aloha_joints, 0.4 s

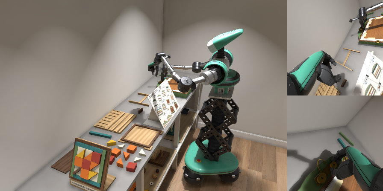R joints 60 19 -42 50 8 -87 84, 652 -311 74, 1 2 -100, 39 -92 -1, 17, tips 14 31 124, 23 63 125, 6 62 124, -10 41 57, -21 41 52. L joints 77 58 -49 98 84 -81 1, 532 237 350, 0 0 -100, -82 57 0, 20, tips 15 -22 124, 15 -71 125, 6 -43 74, -10 -41 66, -21 -39 60. Torso joints 303. Base. Camera -193 2071 1089, 37 -82 -43, -91 -41 0
[1.352, 1.007, -0.847, 1.716, 1.461, -1.418, 0.023, 0.21, 0.015, -0.022, 0.124, 0.015, -0.071, 0.125, 0.006, -0.043, 0.074, -0.010, -0.041, 0.066, -0.021, -0.039, 0.060, 1.039, 0.328, -0.736, 0.873, 0.133, -1.522, 1.467, 0.18, 0.014, 0.031, 0.124, 0.023, 0.063, 0.125, 0.006, 0.062, 0.124, -0.010, 0.041, 0.057, -0.021, 0.041, 0.052, 0.303, 0.000, 0.000, 0.000]

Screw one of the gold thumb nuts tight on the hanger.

[1.352, 1.007, -0.846, 1.718, 1.462, -1.418, 0.025, 0.20, 0.015, -0.023, 0.124, 0.015, -0.072, 0.125, 0.006, -0.044, 0.074, -0.010, -0.041, 0.065, -0.021, -0.039, 0.060, 1.046, 0.312, -0.731, 0.853, 0.112, -1.529, 1.462, 0.21, 0.014, 0.028, 0.124, 0.024, 0.066, 0.125, 0.006, 0.063, 0.124, -0.010, 0.040, 0.057, -0.021, 0.041, 0.052, 0.303, 0.000, 0.000, 0.000]
